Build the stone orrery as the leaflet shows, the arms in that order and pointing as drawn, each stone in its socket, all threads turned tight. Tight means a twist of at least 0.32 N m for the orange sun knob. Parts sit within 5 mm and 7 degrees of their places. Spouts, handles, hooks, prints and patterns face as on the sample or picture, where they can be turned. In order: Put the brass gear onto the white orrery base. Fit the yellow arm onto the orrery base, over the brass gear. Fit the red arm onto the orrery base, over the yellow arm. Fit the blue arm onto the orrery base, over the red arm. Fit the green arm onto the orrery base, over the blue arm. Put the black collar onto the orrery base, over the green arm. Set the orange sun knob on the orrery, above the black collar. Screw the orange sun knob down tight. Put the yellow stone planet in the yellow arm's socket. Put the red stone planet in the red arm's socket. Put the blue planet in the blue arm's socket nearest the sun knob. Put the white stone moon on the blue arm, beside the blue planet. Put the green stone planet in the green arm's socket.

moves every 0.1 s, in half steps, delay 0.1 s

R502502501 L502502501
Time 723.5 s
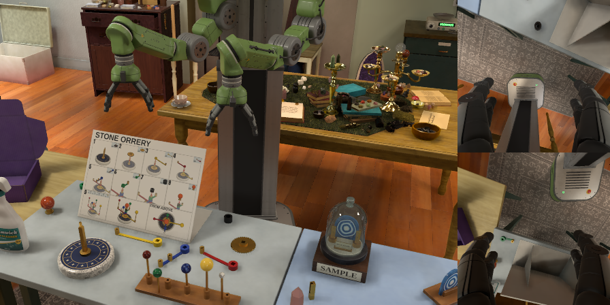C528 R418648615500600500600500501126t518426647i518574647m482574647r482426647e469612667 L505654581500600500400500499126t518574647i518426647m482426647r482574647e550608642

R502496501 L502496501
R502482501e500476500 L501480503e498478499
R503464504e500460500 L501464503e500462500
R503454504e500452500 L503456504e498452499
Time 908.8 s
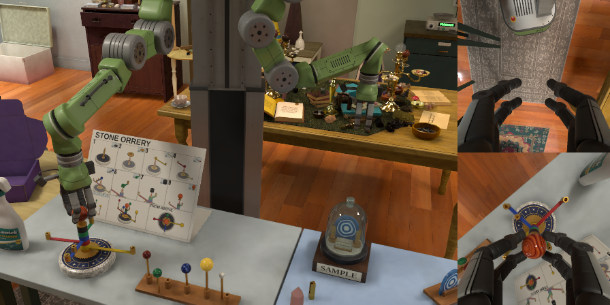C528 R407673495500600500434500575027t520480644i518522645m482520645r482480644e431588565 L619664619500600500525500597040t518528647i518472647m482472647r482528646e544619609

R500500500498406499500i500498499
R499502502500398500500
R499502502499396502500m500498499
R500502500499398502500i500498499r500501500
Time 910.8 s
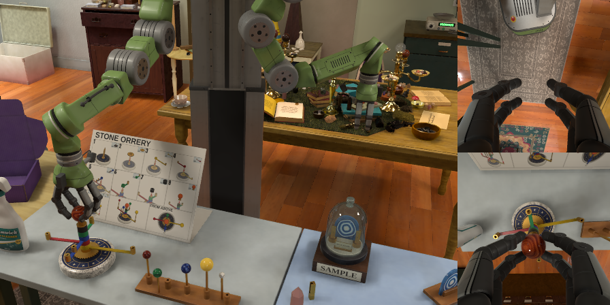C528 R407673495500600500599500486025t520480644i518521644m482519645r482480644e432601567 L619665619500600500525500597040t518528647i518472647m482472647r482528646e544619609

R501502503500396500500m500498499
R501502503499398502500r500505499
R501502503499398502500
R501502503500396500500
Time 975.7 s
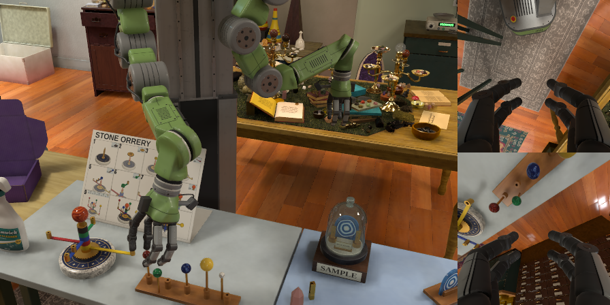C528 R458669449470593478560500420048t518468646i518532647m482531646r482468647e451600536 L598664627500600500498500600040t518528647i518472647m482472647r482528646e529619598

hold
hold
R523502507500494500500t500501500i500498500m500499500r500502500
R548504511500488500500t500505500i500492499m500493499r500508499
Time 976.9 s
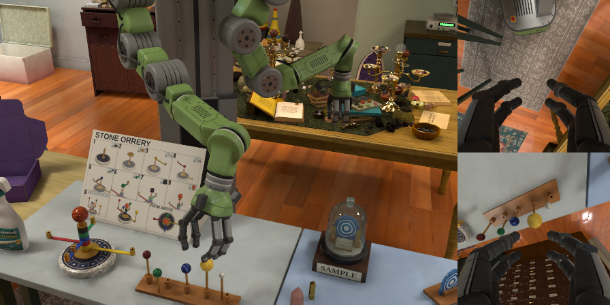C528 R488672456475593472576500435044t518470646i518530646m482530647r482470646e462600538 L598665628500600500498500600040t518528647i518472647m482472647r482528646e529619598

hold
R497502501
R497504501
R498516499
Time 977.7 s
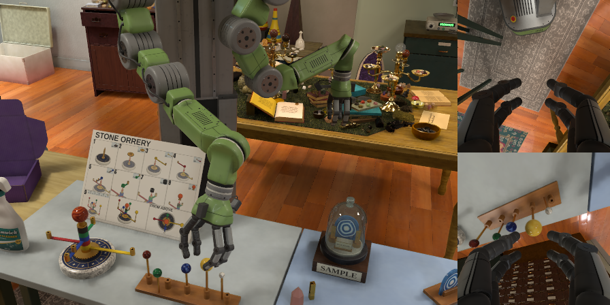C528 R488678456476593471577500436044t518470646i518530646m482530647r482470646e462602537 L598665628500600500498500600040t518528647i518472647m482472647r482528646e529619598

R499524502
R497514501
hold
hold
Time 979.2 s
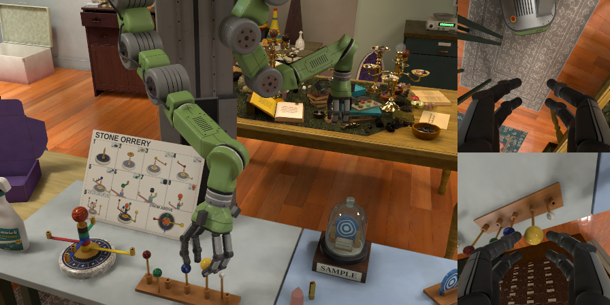C528 R488681456476593471577500436031t518477646i518524646m482524647r482476646e462602537 L598665628500600500498500600040t518528647i518472647m482472647r482528646e529619598

Rt500500501i500501500m500497500r500502500
Rt500499501m500497501r500503501
Rt500499500i500499500m500502501r500499501
Rt500505498i500491498m500495498r500506498
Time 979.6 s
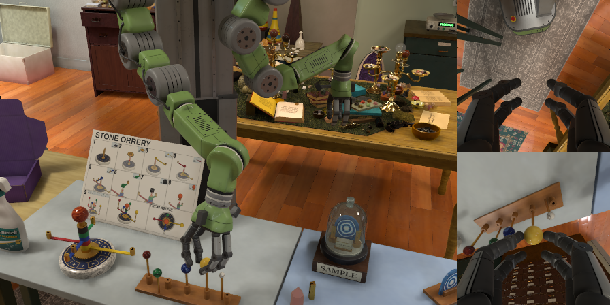C528 R488681456476593471577500436031t518476647i518524646m482520646r482479646e462602537 L598665628500600500498500600040t518528647i518472647m482472647r482528646e529619598

Rt500510497i500486496m500489496r500511496
Rt500510497i500486496m500488496r500512496
R497492501
R497476501t500509497i500487496
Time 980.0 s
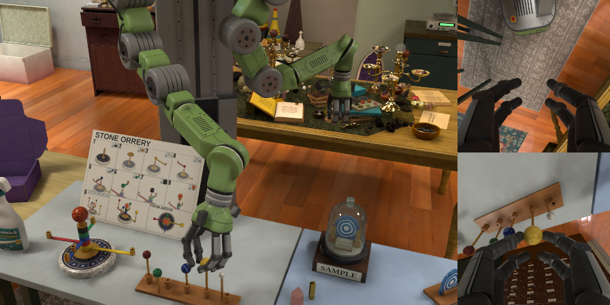C528 R487681456476593471577500436027t518478646i518521646m482510643r482489643e462602537 L598665628500600500498500600040t518528647i518472647m482472647r482528646e529619598

R499460502r500502500
R499450502
R497440501
R496432500
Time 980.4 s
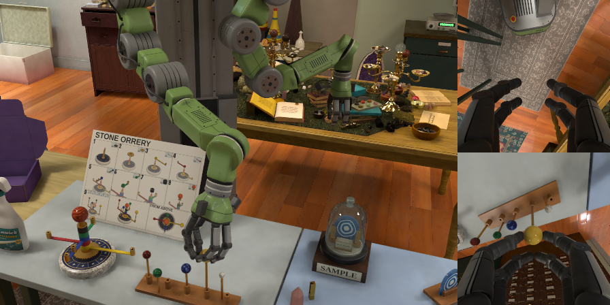C528 R488672456476593470577499436027t518478646i518520646m482508642r482492642e461600539 L598665628500600500498500600040t518528647i518472647m482472647r482528646e529619598

R495420502
R495404502
R489396503
R484394505
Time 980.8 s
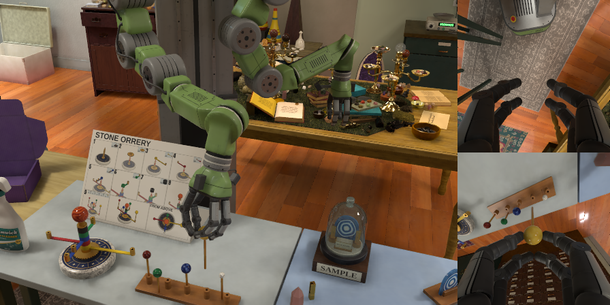C528 R487653456477593470577499436027t518478646i518520646m482508642r482492642e460594540 L598665628500600500498500600040t518528647i518472647m482472647r482528646e529619598

R477396506503502499500
R469398509
R458404516
R444414525502500501500
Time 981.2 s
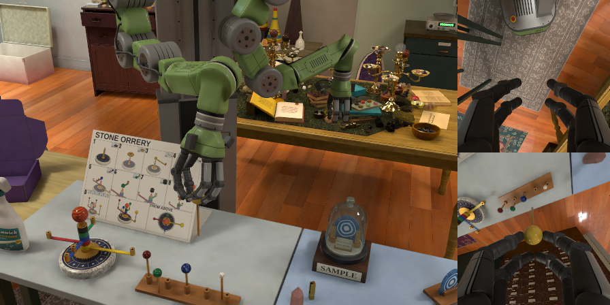C528 R482630458477593471577499436027t518478646i518520646m482508642r482492642e456586542 L598665628500600500498500600040t518528647i518472647m482472647r482528646e529619598

R433430538504500502500
R429452555
R438470576504502502500
R460478594505502503500
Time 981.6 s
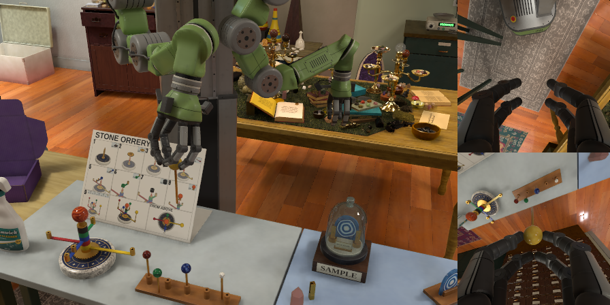C528 R468617467477593472577500436027t518478646i518520646m482508642r482492642e449587551 L598665628500600500498500600040t518528647i518472647m482472647r482528646e529619598

R462492591
R444514573501502503500
R426540547
R417562522
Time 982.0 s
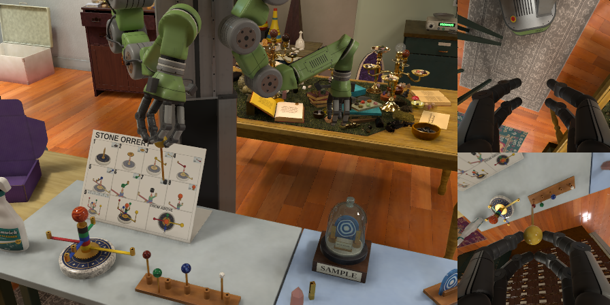C528 R458616485476593472577501436027t518478646i518520646m482508642r482492642e442597564 L598665628500600500498500600040t518528647i518472647m482472647r482528646e529619598

R422580507500502500500
R436592501
R452598498
R465602498
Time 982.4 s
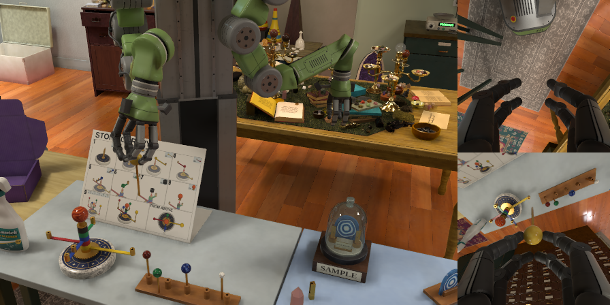C528 R443633486476593472576500435027t518478646i518520646m482508642r482492642e437609571 L598665628500600500498500600040t518528647i518472647m482472647r482528646e529619598

R476598499497498501500
R486592502
R492576503
R497560501
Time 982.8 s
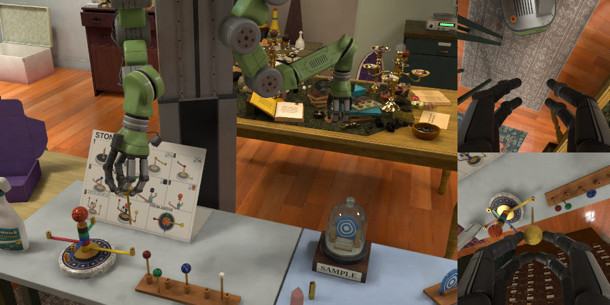C528 R438654486476593472577500436027t518478646i518520646m482508642r482492642e436616576 L598665628500600500498500600040t518528647i518472647m482472647r482528646e529619598

R500538500
R500518500
hold
hold
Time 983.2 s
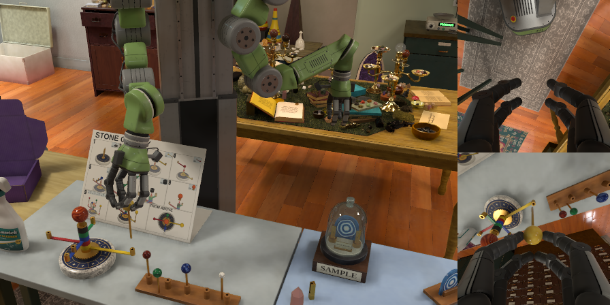C528 R438660485476593471577500436027t518478646i518520646m482508642r482492642e436617577 L598665628500600500498500600040t518528647i518472647m482472647r482528646e529619598

hold
R498516499499500497500
R496532498497500496500
R496534498
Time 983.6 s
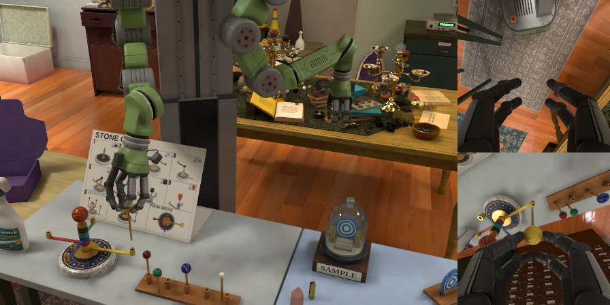C528 R438664485477593471577499436027t518478646i518520646m482508642r482492642e435618578 L598665628500600500498500600040t518528647i518472647m482472647r482528646e529619598

R498528499
R500522500
R499518502
R499512502
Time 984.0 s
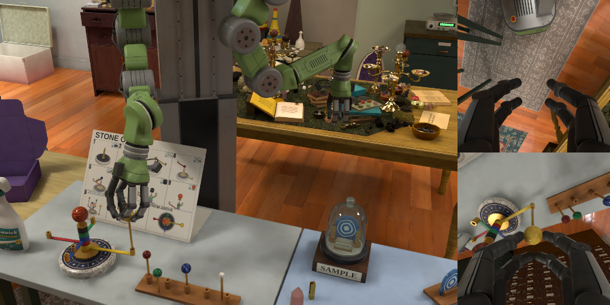C528 R437669485477593470577498436027t518478646i518520646m482508642r482492642e435619578 L598665628500600500498500600040t518528647i518472647m482472647r482528646e529619598

hold
hold
hold
R500510504498500499500
R500518504496500500500
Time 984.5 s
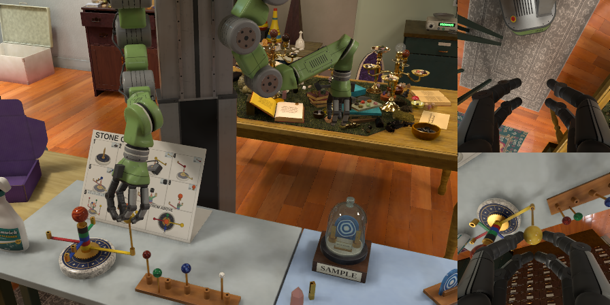C528 R438669485477593470577498436027t518478646i518520646m482508642r482492642e435619579 L598665628500600500498500600040t518528647i518472647m482472647r482528646e529619598

R500516504
hold
hold
hold
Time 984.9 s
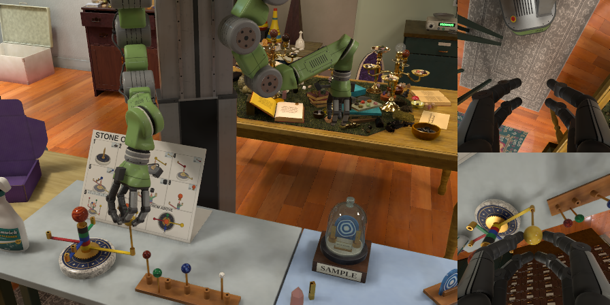C528 R438672486477592469577497436027t518478646i518520646m482508642r482492642e435620580 L598665628500600500498500600040t518528647i518472647m482472647r482528646e529619598

hold
hold
R500504500
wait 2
Rt500507498i500490497
Rt500502499i500497499
Rt500499500i500501500m500501500r500499500
Rt500499500i500501500m500502500r500498500
Rt500498500i500502500m500503500r500497500
Rt500498500i500502500m500503500r500497500
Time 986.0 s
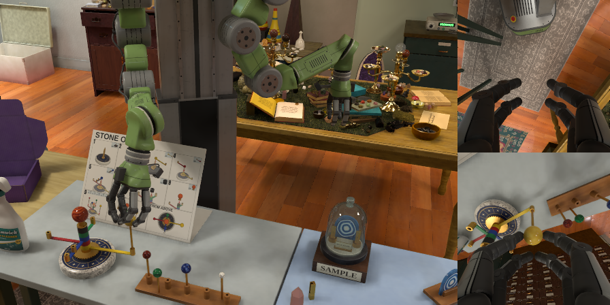C528 R438672486477592469577497436030t518476646i518522646m482509642r482491642e435620580 L598665628500600500498500600040t518528647i518472647m482472647r482528646e529619598

Rt500494500i500506500m500509501r500491501
Rt500493500i500507500m500515503r500484503
Rt500496500m500516503r500484503
Rm500512503r500488503
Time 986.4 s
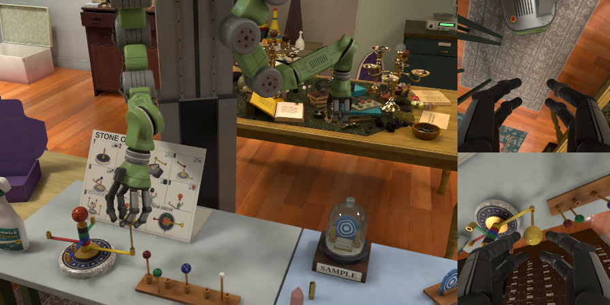C528 R438672485477592469577497436043t518470646i518529646m482522644r482477645e435620580 L598665628500600500498500600040t518528647i518472647m482472647r482528646e529619598

R500500500m500507502r500493502
R499488502m500504501
R499474502
R500464500r500499500
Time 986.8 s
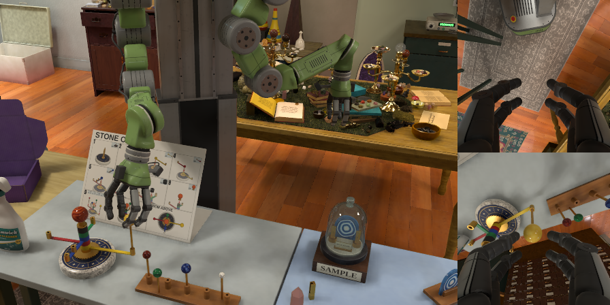C528 R438669486477592468577497436044t518470646i518530646m482529646r482471647e435619580 L598665628500600500498500600040t518528647i518472647m482472647r482528646e529619598

R503460495500496500500
R517466475503480499500
R535478455504464500500
R541498438504452500500
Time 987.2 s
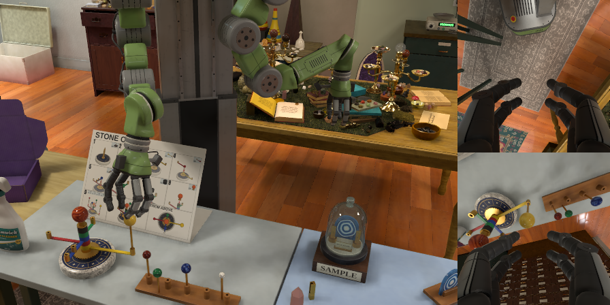C528 R442661480482593467585498448044t518470646i518530646m482530646r482470647e436618575 L598665628500600500498500600040t518528647i518472647m482472647r482528646e529619598

R541518433504444500500
R534540448502444501500
R527558469499448502500
R521560486497458501500
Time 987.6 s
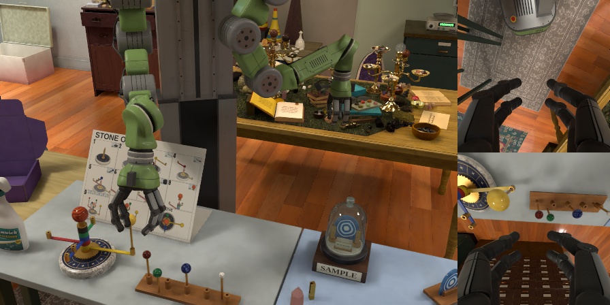C528 R450669469495593465599500485044t518470646i518530646m482530646r482470647e438619566 L598665628500600500498500600040t518528647i518472647m482472647r482528646e529619598

R515552497496470500500
R508532502496484498500
hold
Re499510497
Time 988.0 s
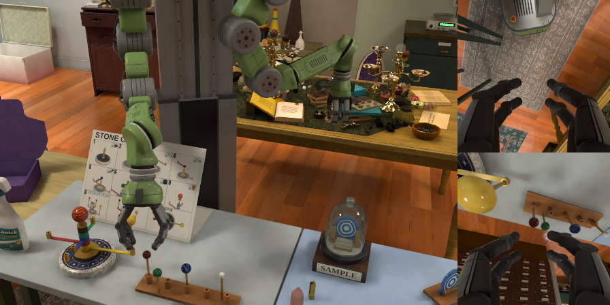C528 R453675468500593463600500500044t518470646i518530646m482530646r482470647e437621567 L598665628500600500498500600040t518528647i518472647m482472647r482528646e529619598

R500502500500500500500
hold
R499504502t500502501i500498501m500498501r500503500
R499516502t500504501i500496501m500496501r500505500
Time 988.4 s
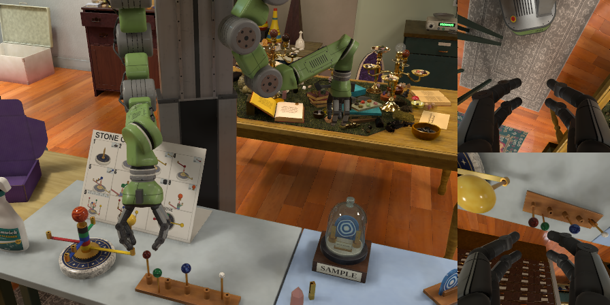C528 R453676468500593463600500500044t518470646i518530646m482530646r482470647e437622567 L598665628500600500498500600040t518528647i518472647m482472647r482528646e529619598

R500528500t500504500i500496500m500495500
R500532500t500503499i500496499r500504499
R499534502t500507498i500490497m500490497r500510497
R499530502t500501500i500499500m500499500r500501500
